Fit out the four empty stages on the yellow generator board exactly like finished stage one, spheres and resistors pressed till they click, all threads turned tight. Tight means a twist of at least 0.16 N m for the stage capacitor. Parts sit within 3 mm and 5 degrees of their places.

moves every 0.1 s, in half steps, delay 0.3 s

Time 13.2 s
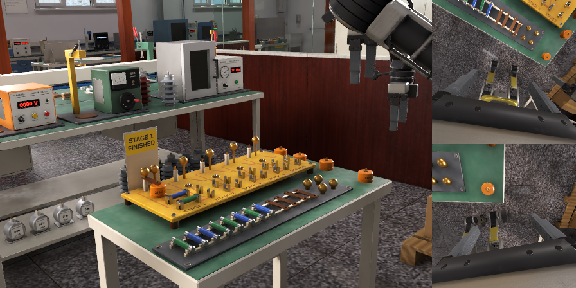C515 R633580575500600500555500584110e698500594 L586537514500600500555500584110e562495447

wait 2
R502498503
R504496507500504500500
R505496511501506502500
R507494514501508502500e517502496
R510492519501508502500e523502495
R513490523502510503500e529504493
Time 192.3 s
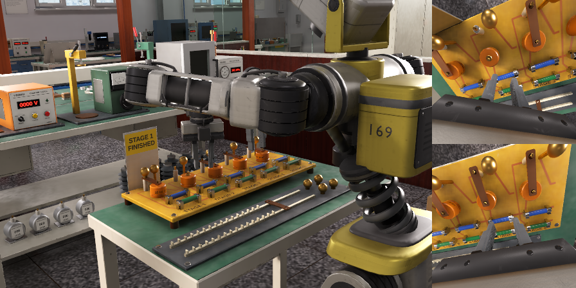C515 R533598586504600495574500567038e600552590 L492599548500600501598500520029e464531483

R588512456493500493500 L597514450500470500500e516492523
R588516456493500493500 L597520450500470500500
R583522457491500492500 L591524453498470499500
R575526462490500493500 L580532458499470497500
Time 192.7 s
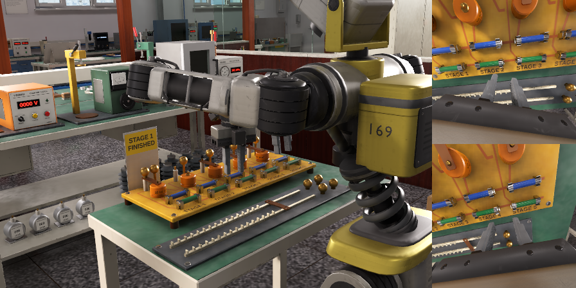C515 R549599578508599490574500567038e616553591 L511600539500600500593500538029e466530484

R562530467492500494500 L565536465501472498500
R545530477495500494500 L549538475500478500500
R529528486496500495500 L530534484498484499500
R515522493 L513526495498490499500
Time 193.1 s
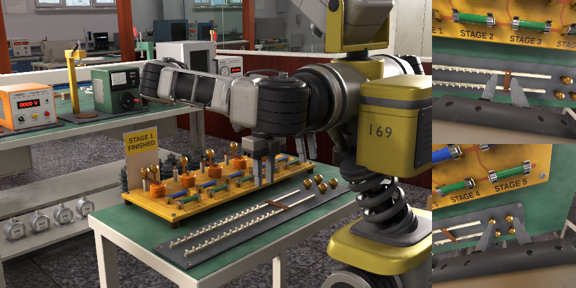C515 R567603570513598485574500567038e631553588 L530605529500600500582500557029e471531492

R504514498 L504516498
R500508500
L500502500
hold
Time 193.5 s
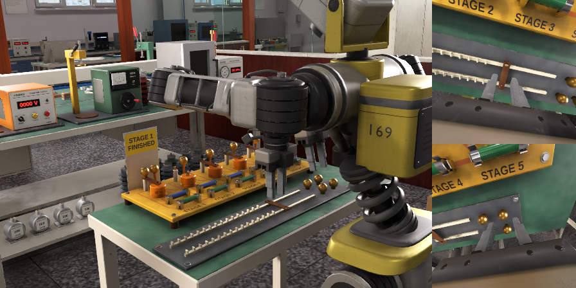C515 R574609566516597482574500567038e636554586 L537613526500600500574500567029e475536496

hold
hold
R501512498 L500512500
R501526498 L500522500
R501532498 L502524501
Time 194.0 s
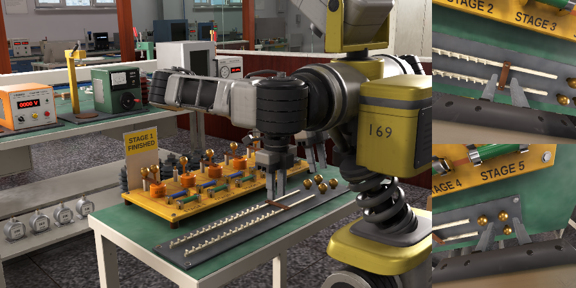C515 R574610566516597482574500567038e636554586 L537613525500600500574500567029e475536497

R501530498e498504499 L502522501
R500522500 L500518500
R500514500 L499512502
R500510500 L500508500
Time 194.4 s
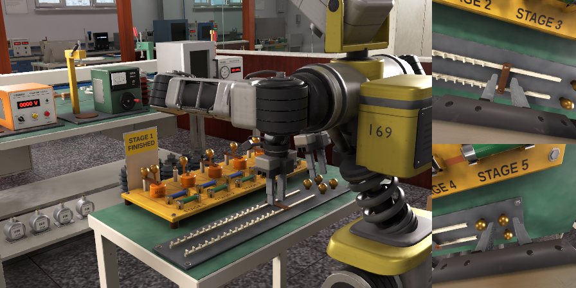C515 R574615566516597482574500567038e636556586 L537617526500600500574500567029e475539497

hold
hold
R500500500500500500462 L500500500500500500472
hold
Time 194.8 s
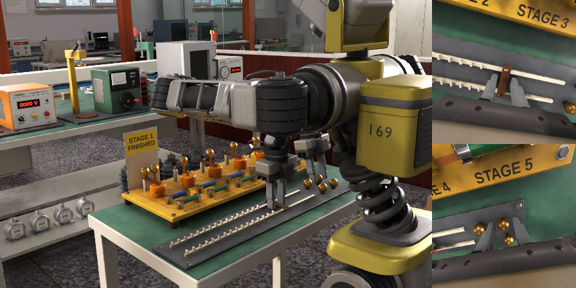C515 R574618566516597482574500567038e636556586 L537620526500600500574500567029e476540497

hold
hold
hold
hold
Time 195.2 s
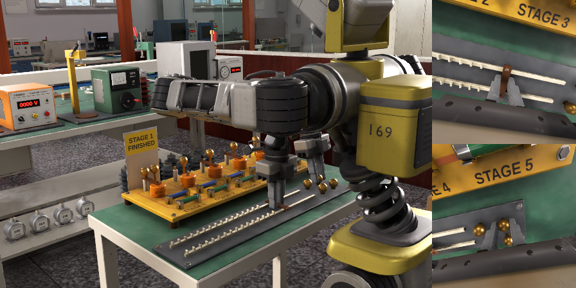C515 R574618566516597482574500567024e636557586 L537620526500600500574500567016e476540497

R500482500 L500484500
R497464501500502500500 L497466501
R487444505500512500500 L484446509
R471434514498526499500 L469436517
R446436529498542499500 L445434530
R425444538500554500500 L426438541500500500500
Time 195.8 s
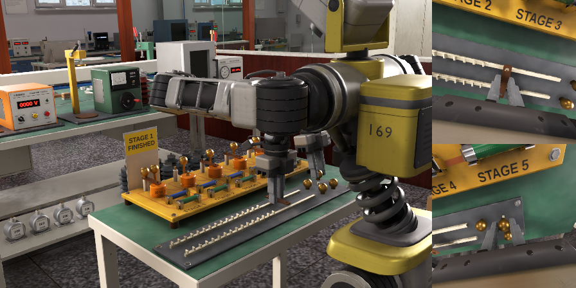C515 R574614566516597482575500566024e636555586 L537616526500600500574500567016e475538497

R412454544500558500500 L414448550
R407462547500558500500 L409458551
R404470551500558500500e430490513 L406466552
R403476552502560501500 L405470553e489484480
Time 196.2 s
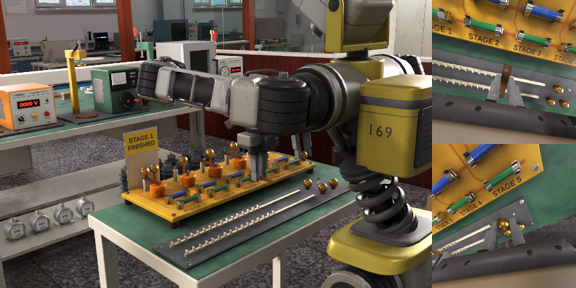C515 R561600572509597477593500538024e629553589 L524601533500600500574500567016e470530490

R403484552502560501500 L404476555
R402488554502558501500 L403484557
R402494554502558501500 L404494555
R402498554502560501500 L404502555
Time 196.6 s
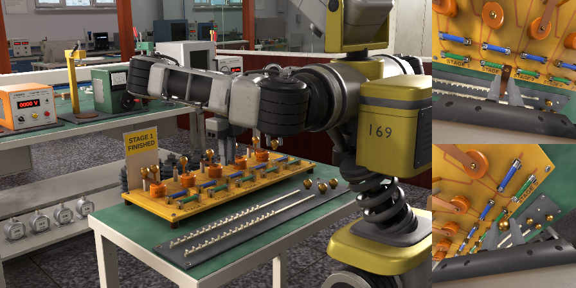C515 R541594583499597475600500495024e614551591 L504594544500600500574500567016e466527484

R409502551502560501500 L412512551
R419508546503556499500 L424524543
R435514538503548499500 L447534531
R454518529502536501500 L468538519
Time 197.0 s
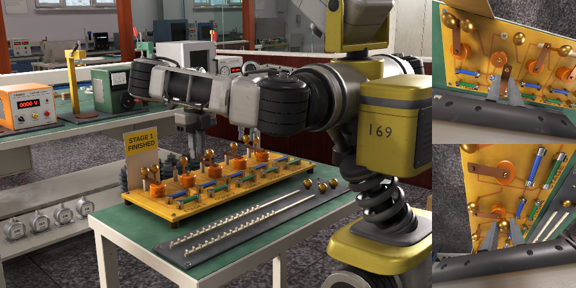C515 R520592594489597477588499453024e597550590 L483593556501600499574500567016e466529485

R474518516502522501500 L483532510
R489516509502510501500 L494520505
R496510502 L502510501
hold
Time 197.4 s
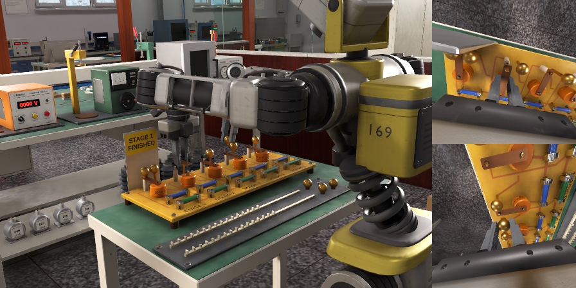C515 R507595601483597482569499428024e585550587 L473600561500600499574500567016e469534490

hold
hold
L500500500
hold
hold
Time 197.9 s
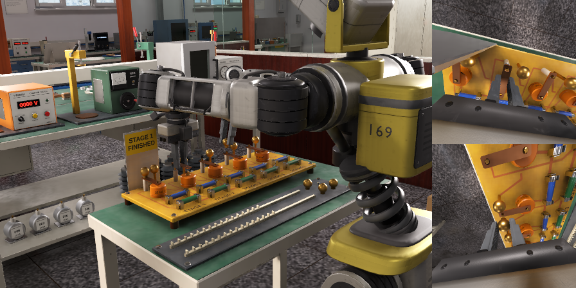C515 R507597601482597483567500426024e584551586 L473602562500600500574500567016e469536490

R500508500 L500508500
R500514500 L500514500
R500516500 L500516500
R499510502 L500512500
R500508500 L500512500
R500508500 L500512500
R500506500 L500510500
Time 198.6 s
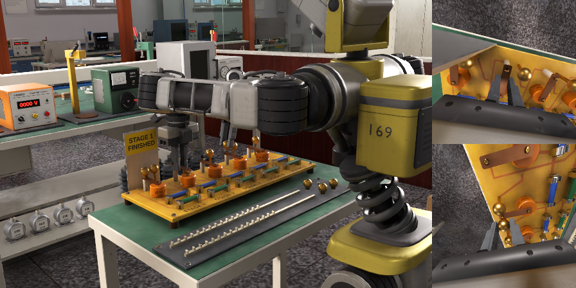C515 R507599601482597483567499426024e584552586 L472604561500600500574500567016e470537491

R500506500 L500506500
hold
hold
hold
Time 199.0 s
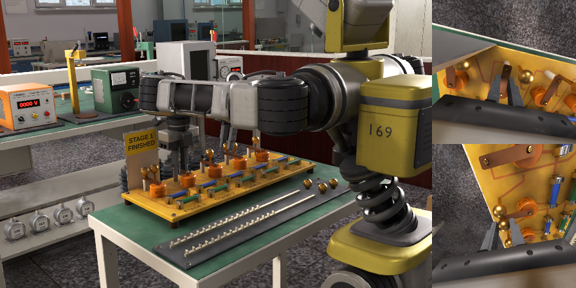C515 R507601601482597483567500426024e584553586 L473607562500600500574500567016e470538491

R500506500
R500514500
R500520500
R500528500
R500530500
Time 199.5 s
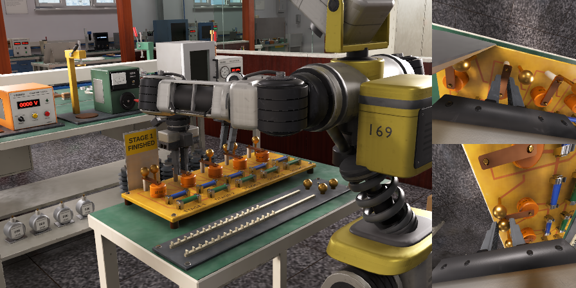C515 R507601601482597483567500426024e584553586 L473607562500600500574500567016e470538491

R500526500e501504498
R500514500e503500499
R500504500e502494501
R500500500e500496500
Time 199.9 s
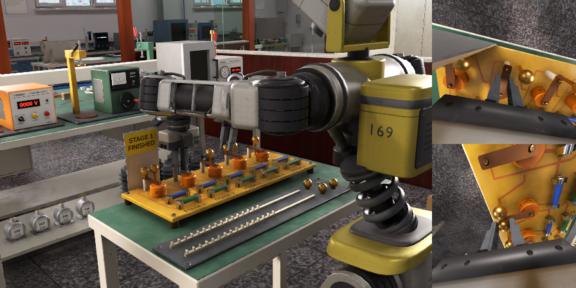C515 R507602602481597483567500426024e584553586 L473607561500600500574500567016e470538491

hold
hold
hold
R500500500501502498511 L497502501500500500510
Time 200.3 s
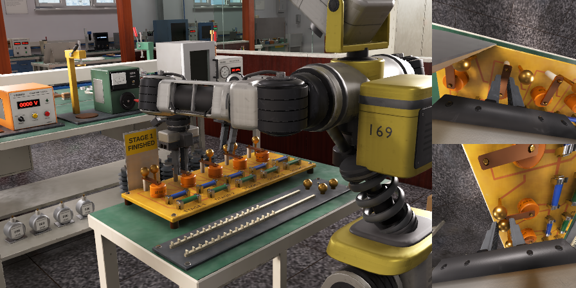C515 R507602601482597484567500426024e584552586 L473607561500600500574500567016e470538491

hold
R500500500500500500500 L500502500
hold
R500488500 L500490500
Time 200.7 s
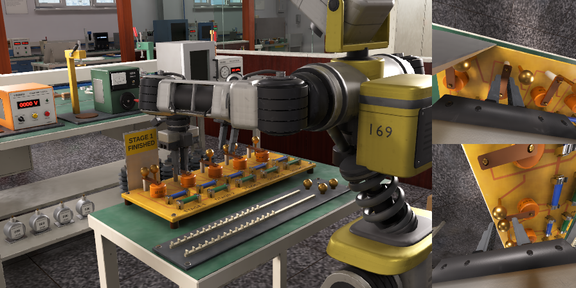C515 R507602601482597484567500426035e584552586 L472607561500600500574500567025e470538491

R500466500 L500470500
R513448499501496498500 L517460497500494500500
R536444501501492498500 L550464491498482499500
R565452501502484497505 L584472487498470496513
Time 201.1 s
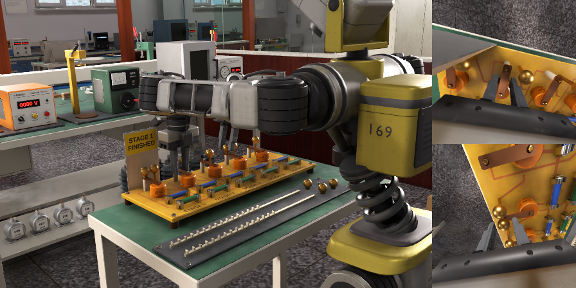C515 R506601601482597484567500426035e584552586 L472606562500600500574500567026e470538491

R590464504503478495500 L608482485495458494500
R605476502506476495500 L617488481496450492500e513482516
R611484501506474495500 L620494481496448492500
R611490501505474493500 L620498481496448492500
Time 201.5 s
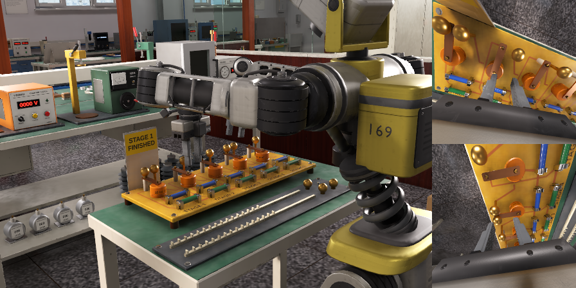C515 R514591602484597484571500430040e591548589 L482599560501600499565500576031e469533490

R611492501505474493500e594488501 L622502482497448491500
R613496502506474495500 L622502482498448492500
R613498502506474495500 L622504482498448492500
R613500502505472496500 L621506484500446490500
